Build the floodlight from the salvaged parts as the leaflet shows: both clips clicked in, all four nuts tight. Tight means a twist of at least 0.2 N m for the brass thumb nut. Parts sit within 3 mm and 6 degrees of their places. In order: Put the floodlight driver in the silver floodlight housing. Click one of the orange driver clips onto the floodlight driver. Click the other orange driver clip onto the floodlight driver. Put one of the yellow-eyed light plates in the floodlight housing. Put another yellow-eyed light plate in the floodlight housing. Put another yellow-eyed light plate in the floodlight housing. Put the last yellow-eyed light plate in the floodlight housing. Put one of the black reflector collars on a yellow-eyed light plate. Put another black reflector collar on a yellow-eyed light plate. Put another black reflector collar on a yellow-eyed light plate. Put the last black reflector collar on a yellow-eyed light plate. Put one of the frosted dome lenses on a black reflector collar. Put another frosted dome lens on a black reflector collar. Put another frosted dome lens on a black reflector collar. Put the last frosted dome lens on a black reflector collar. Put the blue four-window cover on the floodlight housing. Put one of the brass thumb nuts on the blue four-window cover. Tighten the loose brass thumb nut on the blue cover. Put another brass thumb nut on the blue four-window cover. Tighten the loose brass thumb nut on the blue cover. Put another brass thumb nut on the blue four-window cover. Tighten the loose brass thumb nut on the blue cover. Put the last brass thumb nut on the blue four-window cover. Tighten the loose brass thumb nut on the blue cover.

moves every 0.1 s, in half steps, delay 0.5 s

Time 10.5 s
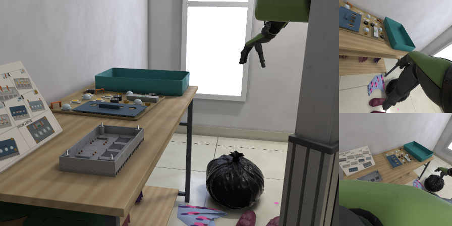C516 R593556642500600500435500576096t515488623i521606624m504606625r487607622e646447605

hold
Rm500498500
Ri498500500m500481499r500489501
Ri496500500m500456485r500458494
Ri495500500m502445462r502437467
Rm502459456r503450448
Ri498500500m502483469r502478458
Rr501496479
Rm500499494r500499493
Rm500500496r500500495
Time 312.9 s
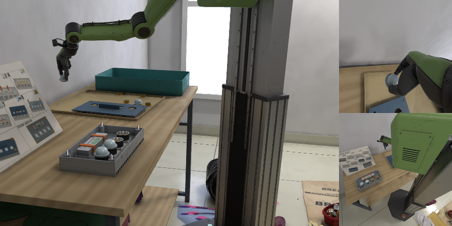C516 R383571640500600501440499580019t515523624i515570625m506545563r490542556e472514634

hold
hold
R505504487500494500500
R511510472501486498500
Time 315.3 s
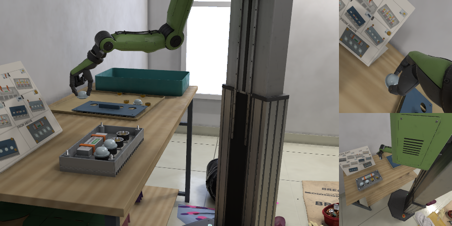C516 R417581587504600501400504500019t514523624i515570625m506545563r490542556e504528625

R555508439499474502500
R553506442499476502500
R549506449499478502500
R543506455499482502500
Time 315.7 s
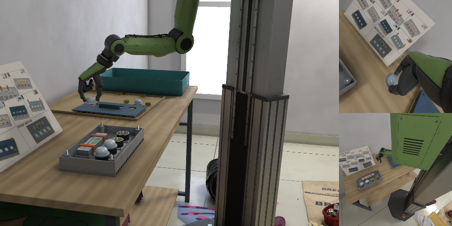C516 R429583574502600501402503478019t514523624i515570625m506545563r490542556e514531619

R535506462497486501500
R529506468499488502500
R523504474500490500500
R521504479500492500500
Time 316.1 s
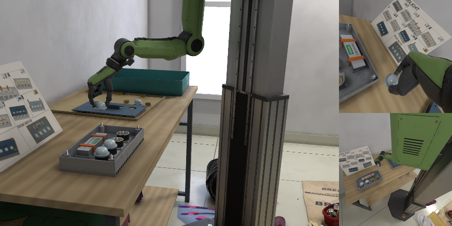C516 R440584563501600501408501460019t514523624i515570625m506545563r490542556e524532611

hold
hold
hold
hold
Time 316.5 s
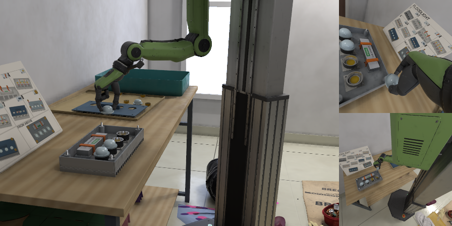C516 R446585556500600500413500452019t514523624i515570625m506545563r490542556e529532606

R501500498 B500500509
B500500526
B500500544
R499500497 B500500557
B500500563
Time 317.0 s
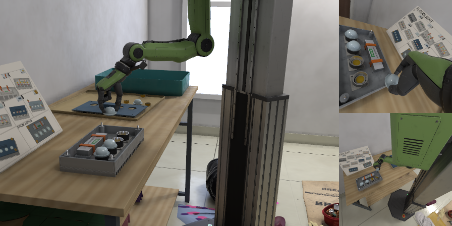C516 R448586555500600500413500450019t514523624i515570625m506545563r490542556e531532605

B500500563
B500500556
B500500543
B500500526
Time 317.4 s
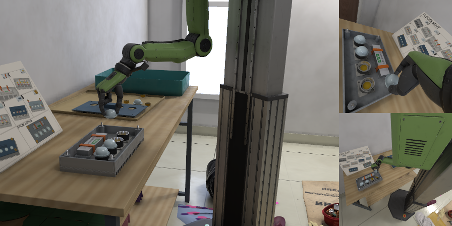C516 R451586542500600500420500440019t514523624i515570625m506545563r490542556e527532602

hold
R501500503
hold
hold
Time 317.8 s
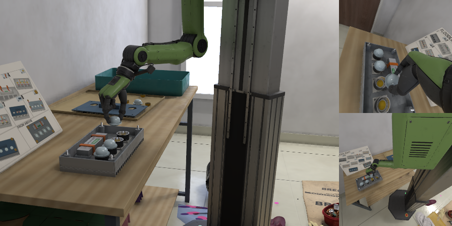C516 R458586524500600500431500428019t514523624i515570625m506545563r490542556e523532596

hold
R500518500
R497536501
R497540501
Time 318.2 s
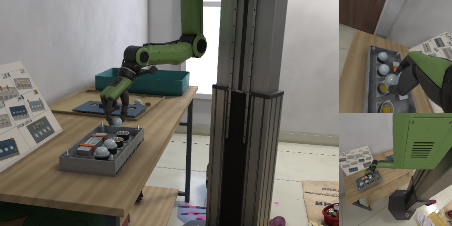C516 R458586523500600500432500427019t514523624i515570625m506545563r490542556e523532596

R500538500
R500532500t499510498r500501499
R500524500
R500518500
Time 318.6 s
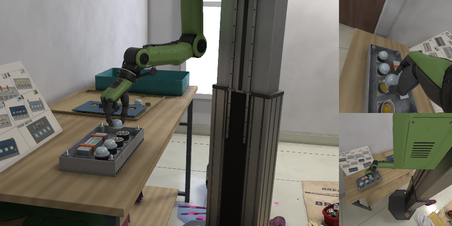C516 R458590523500600500432500427019t514523624i515570625m506545563r490542556e522532596

R500512500
R500508500
R500506500
hold
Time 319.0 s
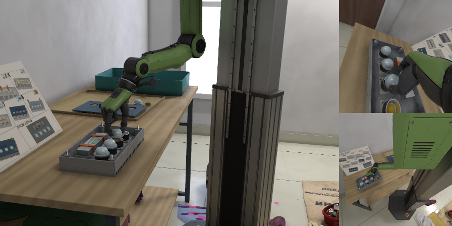C516 R458597523500600500432500427019t513523624i515570626m506545563r490543556e521533595

Rt502510498
hold
hold
Rt501505499i501495499
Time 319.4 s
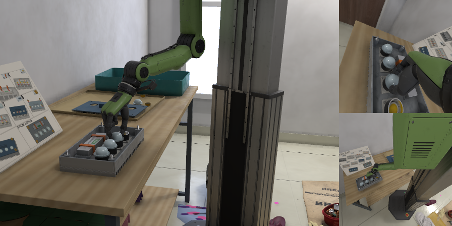C516 R458599523500600500432500427019t513523624i515570625m506545563r490543556e521533595

Rt499500500i500500501
Rt499499500i500502500
Rt500497500i500503500
Rt500496500i500504500
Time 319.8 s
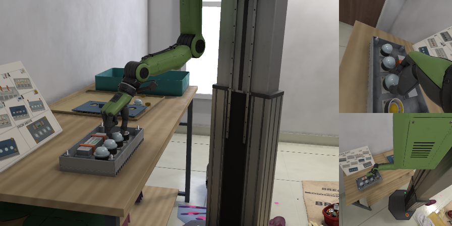C516 R458599523500600500432500427019t513523624i515570625m506545563r490543556e521533595

Rt501496500i500505500m500499503r500499502
Rm500500506r500499505
Rt501499500m500500506r500499505
Rt501500500m500500506r500499505
Rt501500500i500499500m500499505r500499505
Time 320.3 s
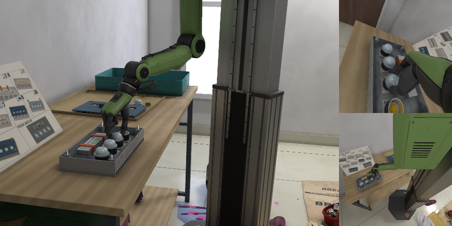C516 R458599523500600500432500427022t513521624i515572626m506545563r490543556e521533595

R500490500m500499504r500499504
R500474500r500499503
R498460512498504499500
R494454531498512499500
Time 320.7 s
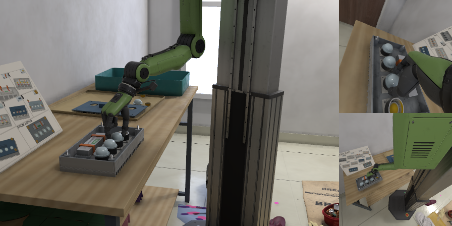C516 R458599523500600500432500427027t514518624i515576626m506544569r490542560e521533595

R491458554497518496500
R488468571498524495500
R487480582498528495500
R487490585499530493500
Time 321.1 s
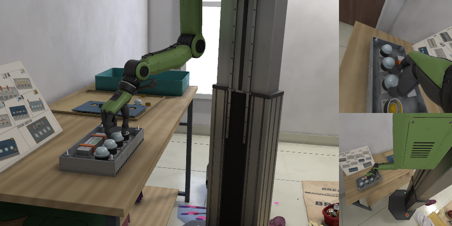C516 R458595523500600500431500427026t515518624i515576626m506543574r490541565e522532596

R488496587500530491500
R490498588502530492500
R492502589502530492500
R493506587502530492500
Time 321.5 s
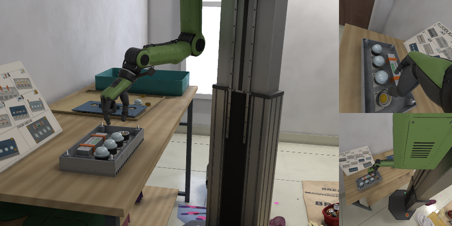C516 R456587536503600498421501438026t515518624i515576626m506543574r490540566e521530610

R494508586504530493500
R494510586505532491500
R495512584505532491500
R496512585506532494500
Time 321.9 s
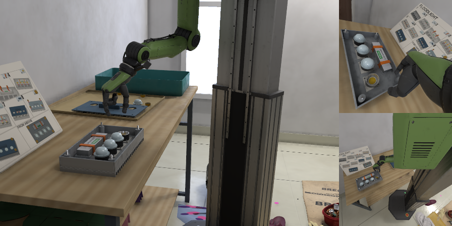C516 R454586554508600497410506457026t515518624i515576626m506543574r490540566e517525627

R496510585506532494500
R498510586505534496500
R501510585505534496500
R502508583506534497500
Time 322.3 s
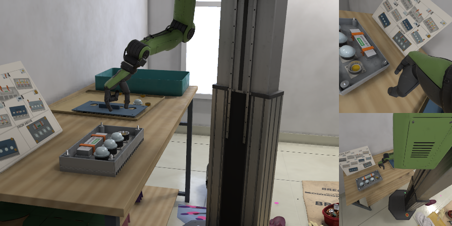C516 R453588573513599497403513480026t515518624i515576626m506543574r490540566e512517640

R502506583505534498500
R503506582507534499500
R505506583507534499500
R506506584506534501500
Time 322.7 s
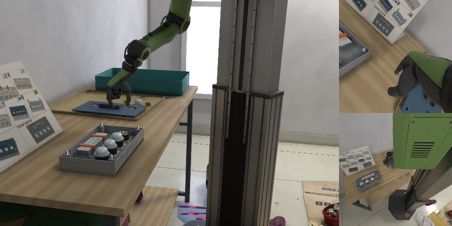C516 R453591591516599496401517504026t515518624i515576626m506543574r490540566e508508650

R508506584505534503500
R509504583507534504500
R512502582507534504500
R512502582508534507500
